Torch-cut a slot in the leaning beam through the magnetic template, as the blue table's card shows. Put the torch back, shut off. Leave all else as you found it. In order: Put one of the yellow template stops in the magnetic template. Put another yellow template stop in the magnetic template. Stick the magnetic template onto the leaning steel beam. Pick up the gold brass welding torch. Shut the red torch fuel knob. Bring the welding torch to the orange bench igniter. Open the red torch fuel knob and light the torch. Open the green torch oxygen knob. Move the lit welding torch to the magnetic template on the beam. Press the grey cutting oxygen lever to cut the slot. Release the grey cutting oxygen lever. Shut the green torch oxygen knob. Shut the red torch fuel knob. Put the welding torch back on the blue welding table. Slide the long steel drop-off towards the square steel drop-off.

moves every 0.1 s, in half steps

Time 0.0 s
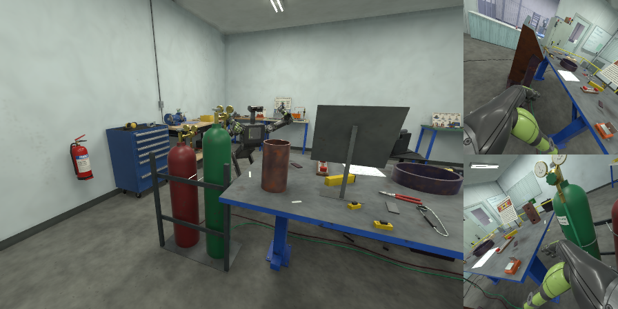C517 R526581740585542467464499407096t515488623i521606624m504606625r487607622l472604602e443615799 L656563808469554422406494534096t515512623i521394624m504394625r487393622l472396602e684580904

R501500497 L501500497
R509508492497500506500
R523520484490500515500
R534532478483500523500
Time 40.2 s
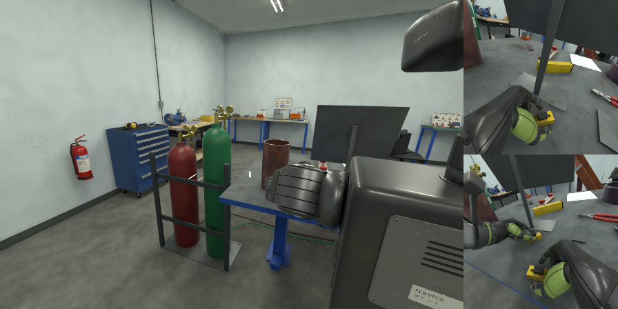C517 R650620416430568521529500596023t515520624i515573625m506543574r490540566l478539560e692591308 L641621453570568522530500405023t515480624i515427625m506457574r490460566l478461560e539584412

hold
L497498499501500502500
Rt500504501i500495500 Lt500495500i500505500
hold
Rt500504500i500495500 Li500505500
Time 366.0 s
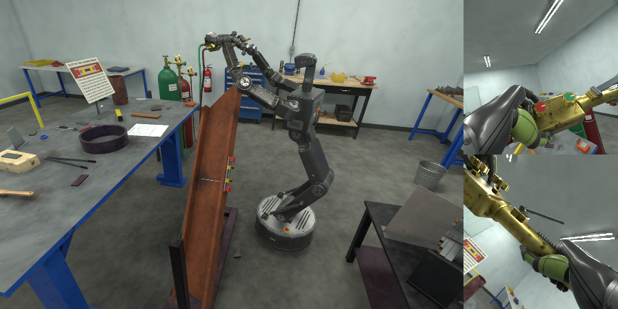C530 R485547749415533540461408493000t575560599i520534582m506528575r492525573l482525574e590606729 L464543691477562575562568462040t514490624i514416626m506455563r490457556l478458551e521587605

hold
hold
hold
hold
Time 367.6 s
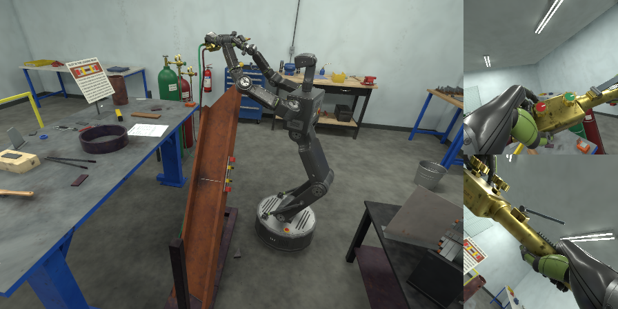C530 R485547749415533540461408493000t575560599i520534582m506528575r492525573l482525574e590606729 L464543691477562575562568462040t514490624i514416626m506455563r490457556l478458551e521587605

hold
hold
hold
hold
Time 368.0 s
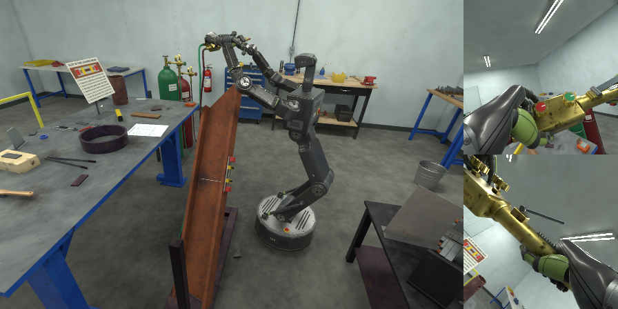C530 R485547749415533540461408493000t575560599i520534582m506528575r492525573l482525574e590606729 L464543691477562575562568462040t514490624i514416626m506455563r490457556l478458551e521587605

hold
hold
hold
Lt505462492
B501495502
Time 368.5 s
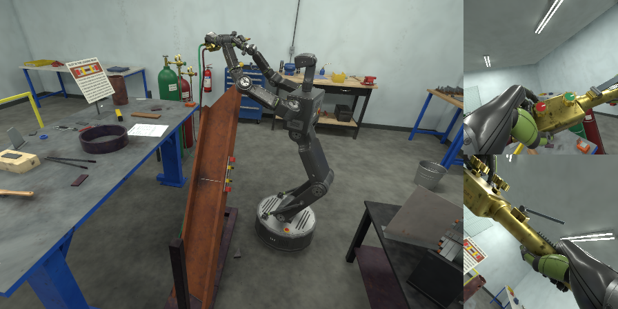C530 R485547749415533540461408493000t574560600i520534582m506528575r492525573l482525574e590606729 L464543691477562575562568462040t515490624i514416626m506455563r490457556l478458551e521587605

B504485506
B507474511
B510465515
B513456518
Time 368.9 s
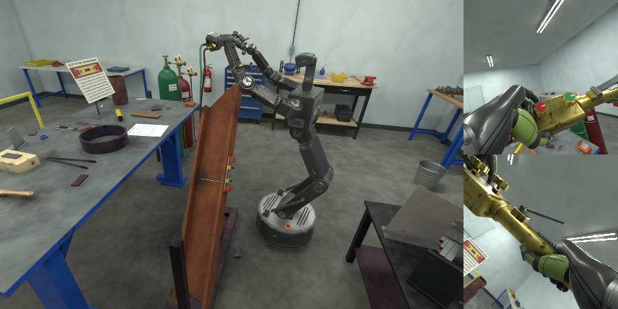C530 R485547755413533537461408491000t574560600i520534582m506528575r492525573l482525574e591606738 L465543696474562574564568464040t515491624i515416626m506455563r490457556l478458551e525586612

B515449521
B516444524
B517441525
B518439526
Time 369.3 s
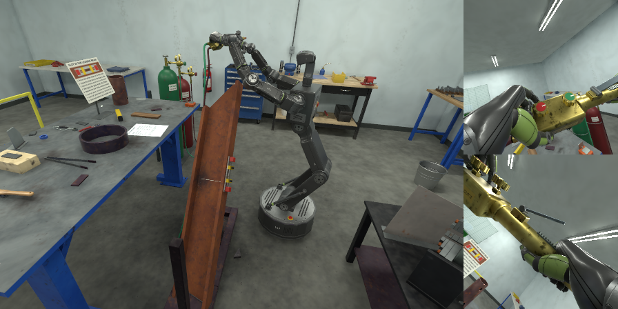C530 R483547770411533531462408489000t574560600i520534582m506528575r492525573l482525574e590606759 L468543710469562572566568469040t515491624i515416626m506455563r490457556l478458551e534587628

B518439526
R509492495492500496500 B518442525
B516446523
B514451521
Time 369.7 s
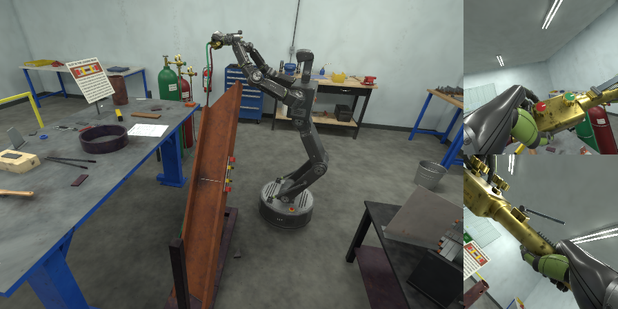C530 R480547784409534524463408486000t574560600i520534582m506528575r492525573l482525574e587606781 L469543723464563569568568474040t515491624i515416626m506455563r490457556l478458551e541587646

R506490487492498496500 B512459518
L510490491503498503500 B509468513
R507488481 B506477509
B503488505
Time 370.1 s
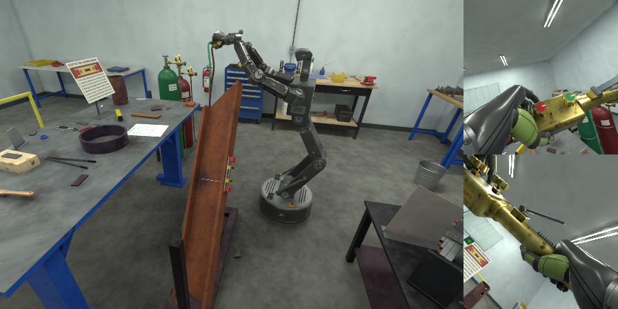C530 R478547791408533520463408485000t574560600i520534582m506528575r492525573l482525574e585606793 L470543730461563567569568477040t515491624i515416626m506455563r490457556l478458551e545587656

B502495503
B502494503
B503487506
B505478510
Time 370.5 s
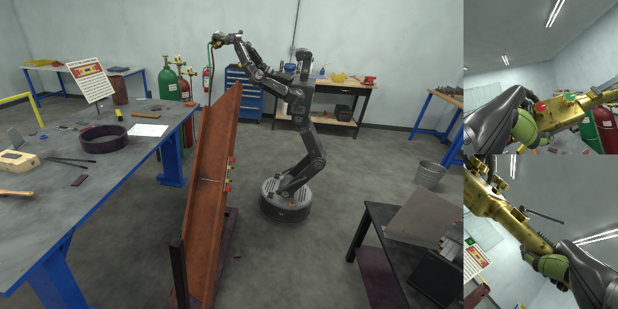C530 R477547789408533519463408484000t574560600i520534582m506528575r492525573l482525574e584606796 L470543728460562567570569478040t515491624i515416626m506455563r490457556l478458551e546587659

B507470513
B509463515
B510458517
B512453520
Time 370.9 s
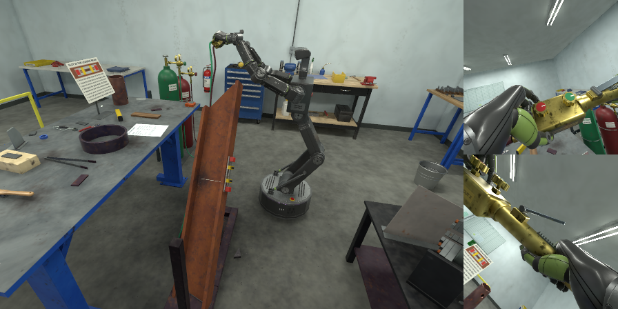C530 R476547802407533515464408483000t574560600i520534582m506528575r492525573l482525574e582606810 L471543740457563565570568481040t515491624i515416626m506455563r490457556l478458551e550586671

B514447523
R509490489492500496500 B515443525
B515440526
B516437527
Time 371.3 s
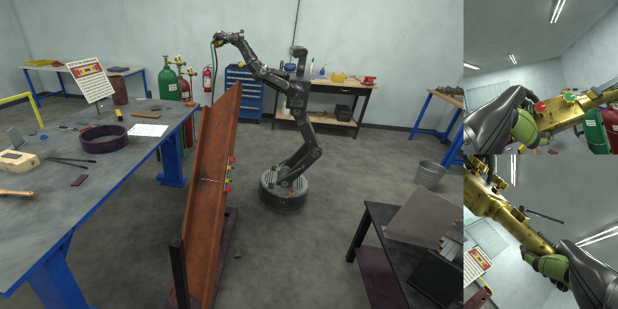C530 R471547813406533508466408480000t575560600i520534582m506528575r492525573l482525574e577606829 L471543751452562562572568487040t514491624i515416626m506455563r490457556l478458551e555587688

B517436528
R511490501492498494500 B517434528
B516435528
B517436528
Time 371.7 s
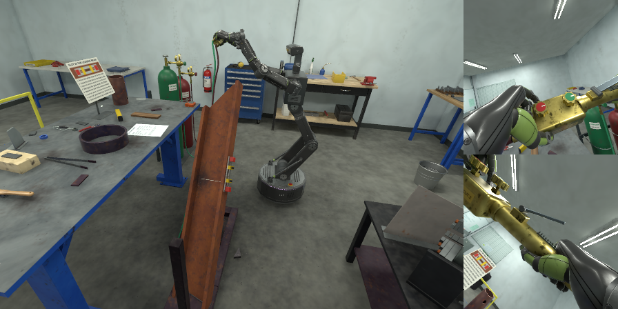C530 R465547828406533499468408478000t574560600i520534582m506528575r492525573l481525574e569606852 L470543766447562557572569493040t515491624i515416626m506455563r490457556l478458551e559587710

B517438527
R509490495492498494500 B515441525
B514444524
B513448523
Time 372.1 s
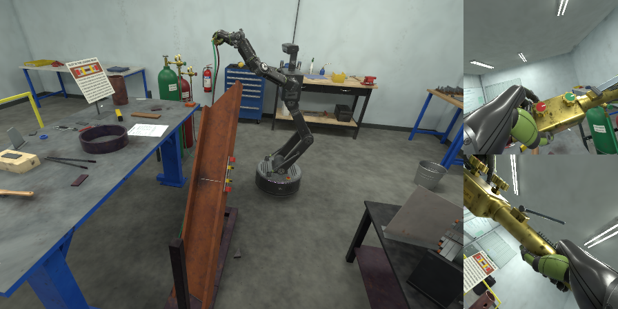C530 R458547840406533492470408475000t575560600i520534582m506528575r492525573l481525574e560606872 L468543779442562553573569498040t515491624i515416626m506455563r490457556l478458551e561587730

B512453521
R513490494492500494500 B510459518
B509465515
R510490491 B507472512
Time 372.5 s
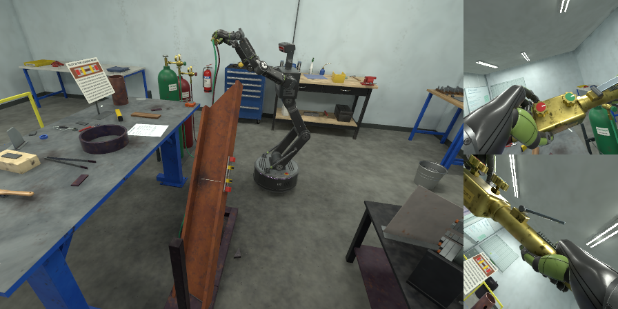C530 R454547847406533488471408475000t575560600i520534582m506528575r492525573l481525574e552607886 L467543787440562550573569502040t514490624i515416626m506455563r490457556l478458551e562587744

R511488488494498494500 B505478509
B503486506
R513488494
hold
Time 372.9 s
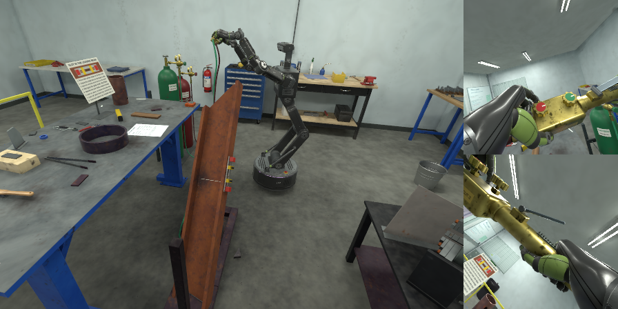C530 R452547850407533486472408474000t575560600i520534582m506528575r492525573l481525574e550606891 L466543790439562549573569503040t514490624i515416626m506455563r490457556l478458551e562587749

hold
hold
hold
hold
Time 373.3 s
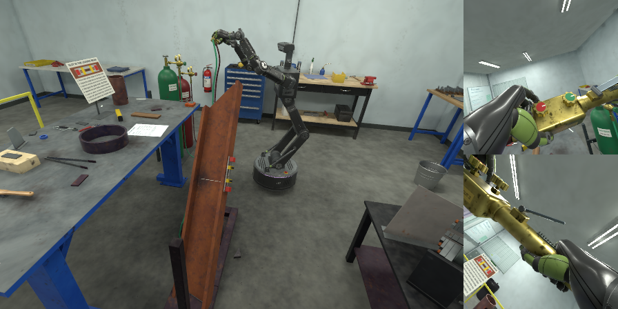C530 R452547848407533486472408474000t575560600i520534582m506528575r492525573l481525574e550606891 L466543788439562549573569503040t514490624i515416626m506455563r490457556l478458551e562587749

hold
hold
hold
hold
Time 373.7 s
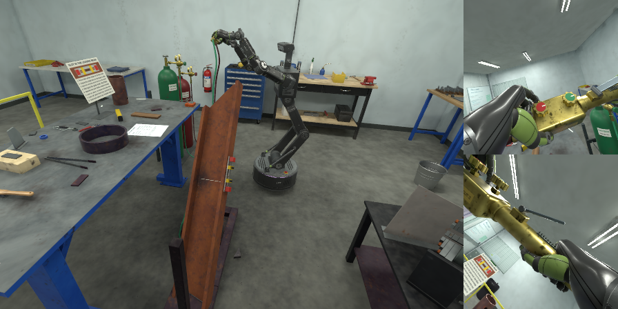C530 R452547849407533486472408474000t575560600i520534582m506528575r492525573l481525574e550606891 L466543789439562549573569503040t514490624i515416626m506455563r490457556l478458551e562587749

hold
hold
hold
hold
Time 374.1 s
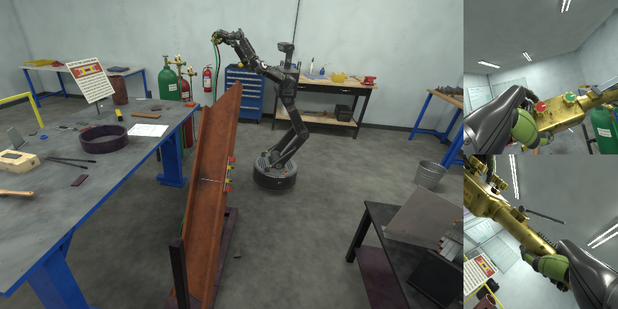C530 R452547849407533486472408474000t575560600i520534582m506528575r492525573l481525574e550606891 L466543789439562549573569503040t514490624i515416626m506455563r490457556l478458551e562587749

hold
hold
hold
hold
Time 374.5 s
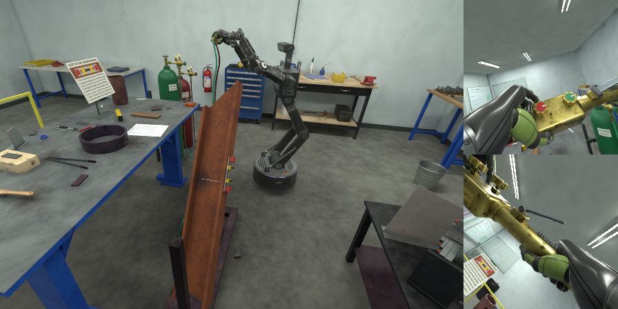C530 R452547849407533486472408474000t575560600i520534582m506528575r492525573l481525574e550606891 L466543789439562549573569503040t514490624i515416626m506455563r490457556l478458551e562587749

hold
hold
hold
hold
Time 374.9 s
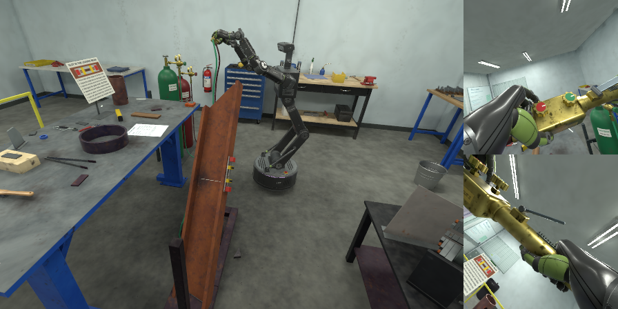C530 R452547849407533486472408474000t575559599i520534582m506528575r492525573l481525574e550606891 L466543789439562549573569503040t514490624i515416626m506455563r490457556l478458551e562587749

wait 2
B500497504
B502488513
B504476527
B505464539
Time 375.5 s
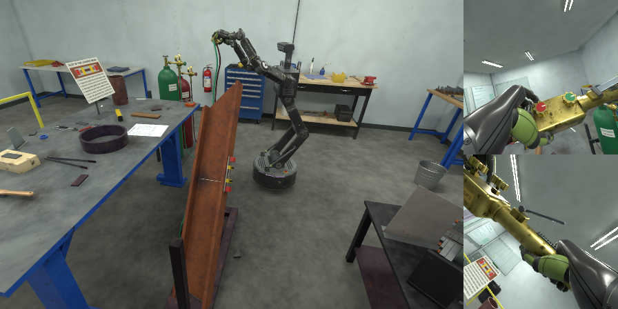C530 R451547846407532483473408473000t575560600i520534582m506528575r492525573l481525574e546606892 L467543786438562548572569506040t514490624i515416626m506455563r490457556l478458551e564587751

B506455549
B508448557
R510490505492498494500 B510443564
B511442565
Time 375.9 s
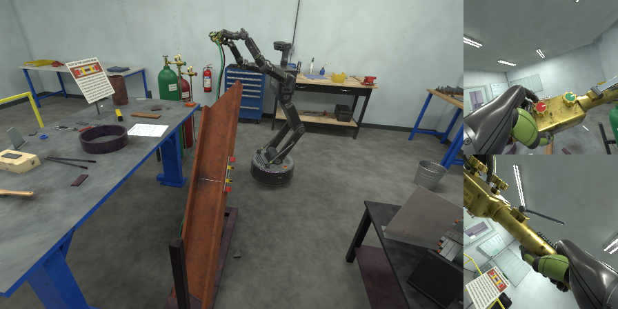C530 R446547837411532466478407469000t575559600i520534582m506528575r492525573l481525574e533607898 L472543781430562535570569518040t514490624i515416626m506455563r490457556l478458551e574586762

B510443564
R508490493493498492500 B509445561
B508452554
R517486501494500494500 Lt506461491 B507460546
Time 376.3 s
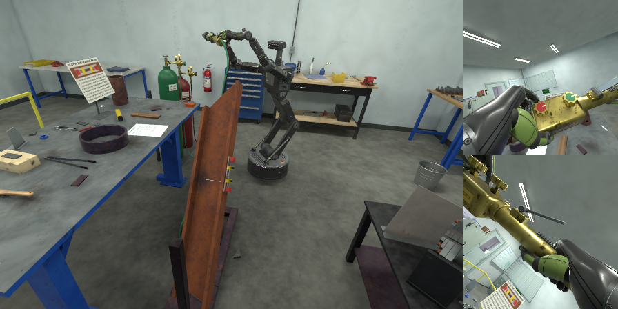C530 R442548825419532450484407466000t575559600i520534582m506528575r492525573l481525574e517607900 L478543775425562522566569531040t514490624i515416626m506455563r490457556l478458551e582587774

R515488501494500494500 B505470533
B502481521
B501492510
R517486495 B503495510
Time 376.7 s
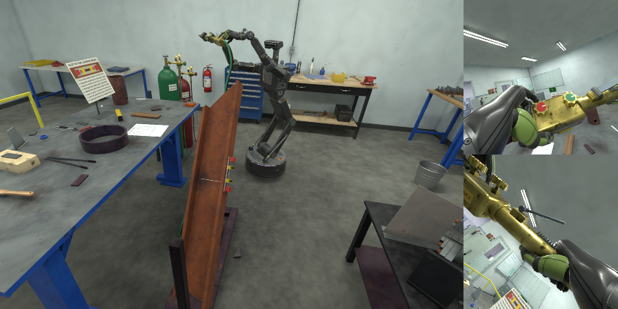C530 R441548821423531445487407466000t575559599i520534582m506528575r492525573l481525574e510608900 L481543773423562516563569535040t514490624i515416626m506455563r490457556l478458551e585587779

B508490522
B513483539
B518476552
R495494512494498489500 B522471561
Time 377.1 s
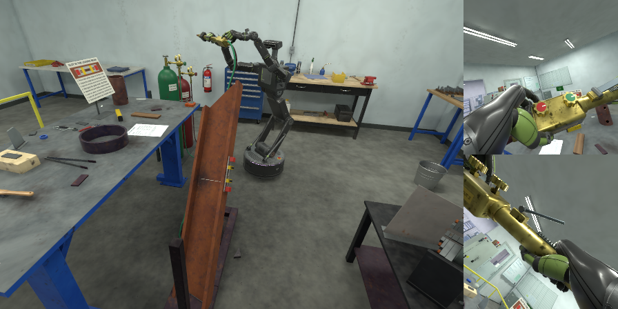C530 R443547807427531439490407465000t575559600i520534582m506528575r492525573l481525574e502607893 L487543763422562510560569541040t514490624i515416626m506455563r490457556l478458551e588587780

B525468568
R506488506495498491500 B526467572
B525468571
R520486502495498491500 B523471566
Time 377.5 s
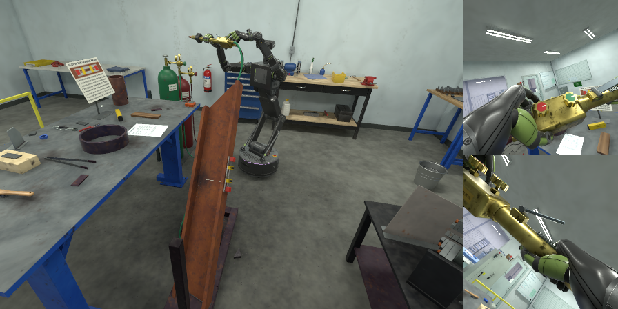C530 R444548781442531425497407464000t575559600i520534582m506528575r492525573l481525574e486608875 L496543747422562494551569552040t515490624i515416626m506455563r490457556l478458551e595587783

R518486505 B520475556
B516479546
R513484508498500492500 B511485532
B505493516
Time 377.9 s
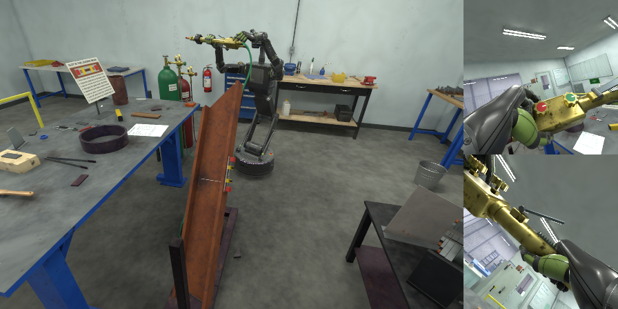C530 R452548758455530416504406465000t576559599i520534582m506528575r492525573l481525574e478608861 L509543733424562480541569560040t514490624i515416626m506455563r490457556l478458551e599587785

R512486511497498490500
hold
hold
hold
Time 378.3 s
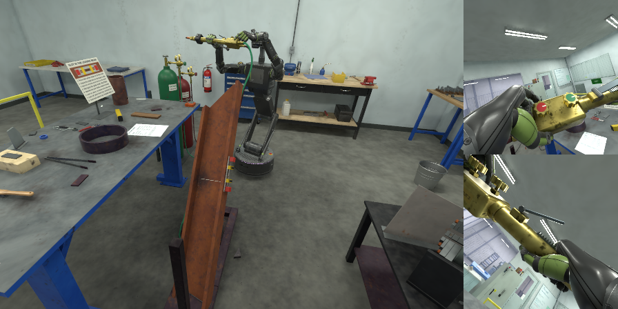C530 R454547758456528415504406466000t576559600i520533582m506528575r492525573l481525574e478609860 L511542733424562480540569560040t514490624i515416626m506455563r490457556l478458551e600587785

Lt508462492
hold
hold
hold
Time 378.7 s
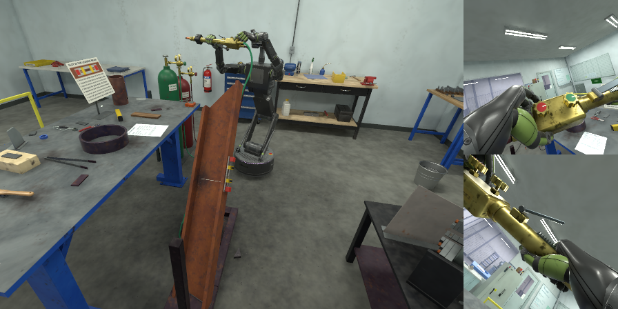C530 R453548757456529415504406466000t575559600i520533582m506528575r492525573l481525574e478609860 L510543732424562480540569560040t514490624i516416626m506455563r490457556l478458551e599587785

hold
R505490509494500487500 L505496509500500500500
hold
R504490507
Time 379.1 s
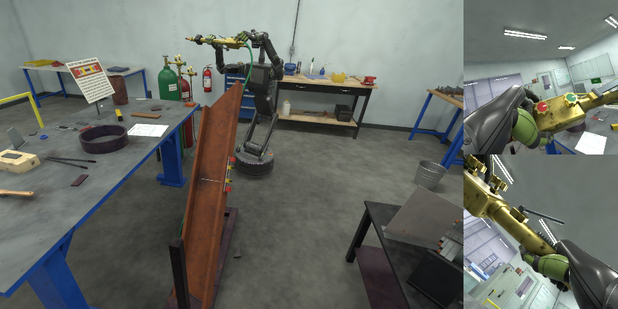C530 R453548757456527415503405468000t576559599i520533582m506528575r492525573l481525574e478610860 L510543733424562480541569559040t515490624i516416626m506455563r490457556l478458551e599587785

L502498506
hold
hold
hold
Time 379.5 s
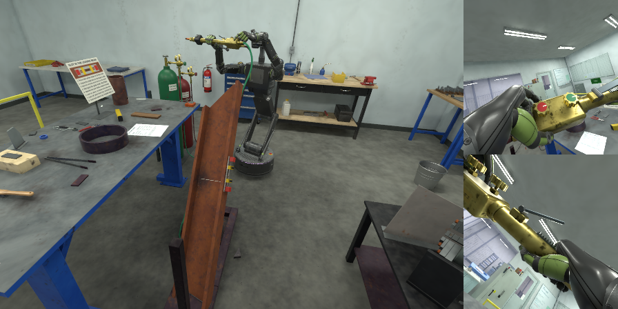C530 R453548757456527415503405468000t576559600i520533582m506528575r492525573l481525574e478610860 L510543733424562480541569559040t515490624i516416626m506455563r490457556l478458551e599587785

Lt507461491
hold
hold
hold
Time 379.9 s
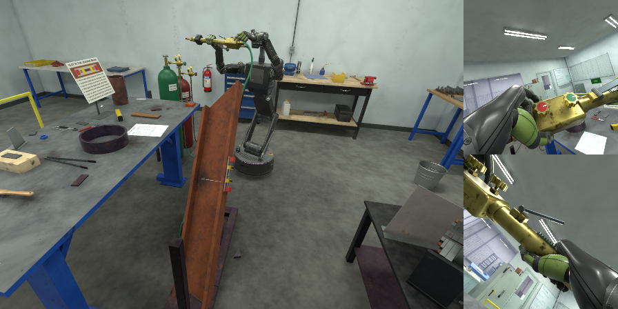C530 R453548757456527415503405468000t576558599i520533582m506528575r492525573l481525574e478610860 L510543733424562480541569559040t515490624i516416626m506455563r490457556l478458551e599587785

hold
hold
R507514517498498488500 L505522515502498499500
R507544523500498485500 L505548523503498497500
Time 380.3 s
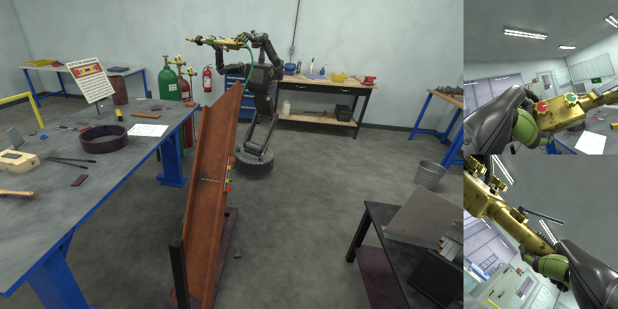C530 R454551758456528414503405468000t576558599i520533582m506528575r492525573l481525574e477612860 L511546734425562480541569560040t515490624i516416626m506455563r490457556l478458551e601589784

R504570526503498482500 L505568528504498492500
R505578530502496480500 L504576532504496492500
R506584532502496480500 L505582534506496492500
R506582532502496480500 L505580536506498492500
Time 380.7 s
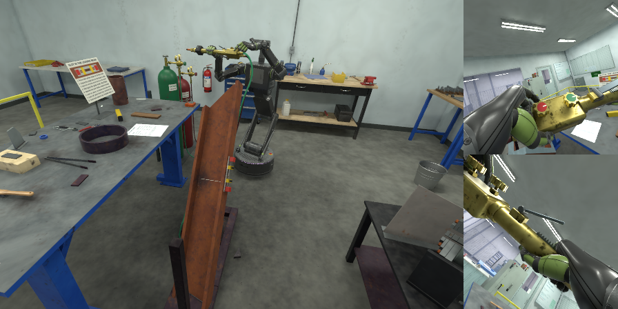C530 R454571763459532414499406465000t576558599i520533582m506528575r492525573l481525574e473630865 L511563740428567480543565562040t515490624i516416626m506455563r490457556l478458551e608600779

R507582534504496480500 L507580536506498492500t508461491i502535492e529542486
R507584534504496480500 L507582534506498492500
R508584531502496480500 L506582532506496492500
R506584532502496480500 L506582532506496492500
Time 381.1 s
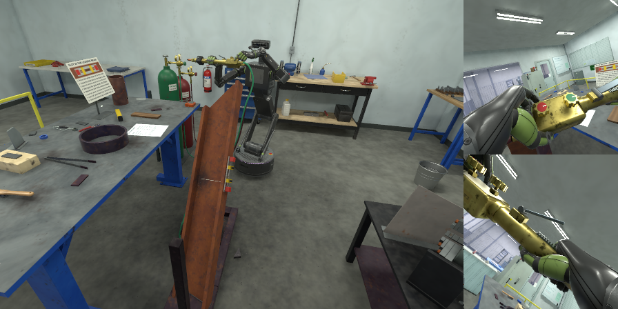C530 R455591769463537415494407463000t576558600i520533582m506528575r492525573l481525574e472647872 L512581746432571481546561565040t515490624i515416626m506455563r490457556l478458551e615609776

R505584530504498480500 L506582532506496492500
R506584532504498480500 L505582530506496492500
R506582532502496480500 L507580529506496492500
R506582532502496480500 L508580531506496492500
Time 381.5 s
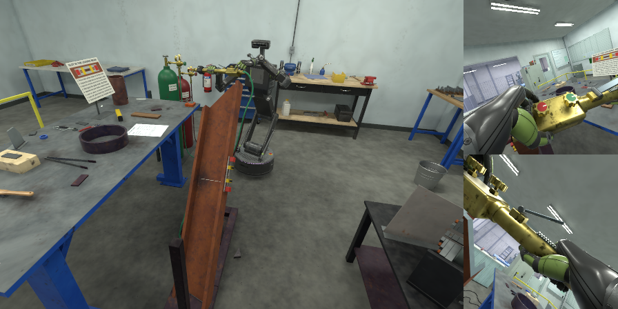C530 R456612774467542415490409459000t576558600i520533582m506528575r492525573l481525574e473661881 L513599753437576482548556567040t515490624i515416626m506455563r490457556l478458551e619618775

R506582532504498480500e512530517 L508580531506496492500e513530500
R506582532504498480500e508542546 L507578529506496492500e511528501
R508584531502496480500e513542548 L505578530506496492500e507530502
R506586532502496479500e522544543 L505580530506494492500
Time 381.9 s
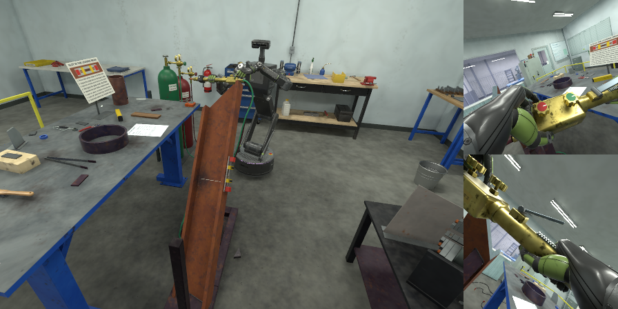C530 R457630779471546416486411456000t576558600i520533582m506528575r492525573l481525574e476672893 L513615758442579484550551570040t516490624i515416626m506455563r490457556l478458551e622625775

R505582530502498480500e525542540 L505578530506494492500
R507584529502498480500e525538540 L507578527506496492500
R507576529502498480500e523532539 L507574527504496492500
R507572529502498480500e522526535 L506570525504496494500
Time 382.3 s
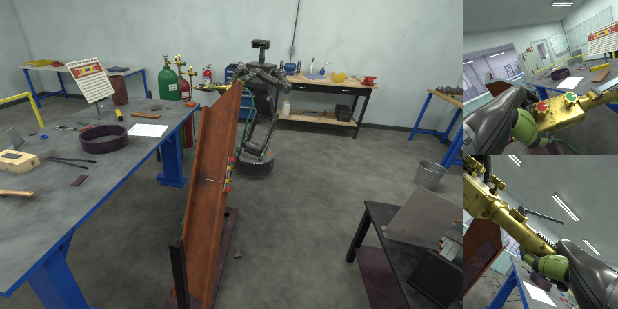C530 R459652785476550417482414453000t576558600i520533582m506528575r492525573l481525574e481681903 L514635765447583485552546572040t516490624i515416626m506455563r490457556l478458551e624632776

R506562525501498483500e520522529 L507560523504496494500
R505550522501498483500e517516522 L506550519504496494500
R504540520501498483500e511510515 L505540515503496495500
R504530518e508508512 L504534513503496497500
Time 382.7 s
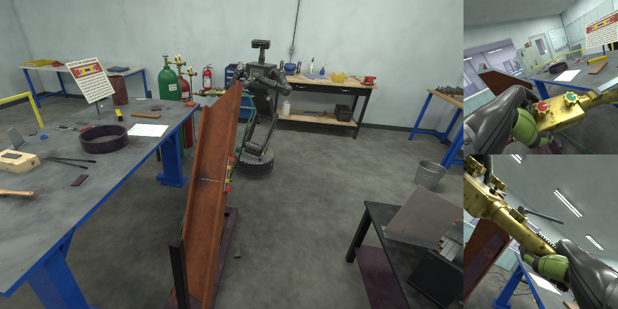C530 R459664789479553418479415451000t576558600i520533582m506528575r492525573l481525574e485685910 L514645769450586486553543573040t516490625i515416626m506455563r490457556l478458551e624637777

R502512512e503504503 L504518507
Re499498496 L505502503
R503486503498500488500e496496493
Re496496493 Lt505461491
